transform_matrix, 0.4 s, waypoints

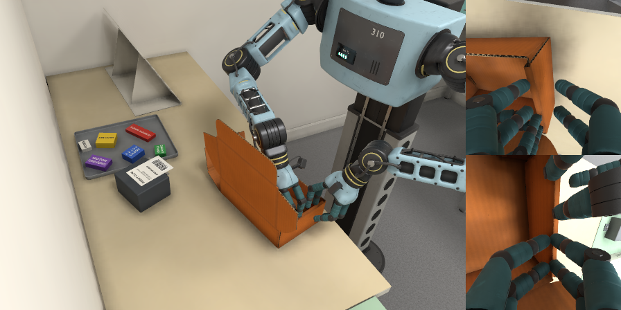R 417 107 85, 4 50 -86, -1 86 50, 0, tips 19 0 129, 19 15 133, -19 14 133, -19 0 128. L 347 142 87, 32 -32 -89, 12 95 -29, 28, tips 18 21 131, 19 -23 131, -19 -20 131, -19 21 131. Base. Camera 966 541 858, -48 -59 -65, -79 61 3
right matrix: -0.999 -0.006 0.036 0.417 0.012 0.863 0.505 0.107 -0.034 0.505 -0.863 0.085; gripper: 0.000; thumb: 0.019 0.000 0.129; index: 0.019 0.015 0.133; middle: -0.019 0.014 0.133; ring: -0.019 0.000 0.128
left matrix: -0.939 0.117 0.323 0.347 0.010 0.949 -0.315 0.142 -0.344 -0.293 -0.892 0.087; gripper: 0.028; thumb: 0.018 0.021 0.131; index: 0.019 -0.023 0.131; middle: -0.019 -0.020 0.131; ring: -0.019 0.021 0.131
base: 0.000 0.000 0.000

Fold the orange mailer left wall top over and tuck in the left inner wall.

right matrix: -0.999 -0.006 0.037 0.417 0.012 0.887 0.462 0.102 -0.035 0.462 -0.886 0.064; thumb: 0.019 0.001 0.129; index: 0.019 -0.004 0.127; middle: -0.019 -0.002 0.127
left matrix: -0.938 0.096 0.332 0.349 0.017 0.972 -0.234 0.145 -0.345 -0.214 -0.914 0.095; gripper: 0.024; index: 0.019 -0.019 0.131; ring: -0.019 0.020 0.131
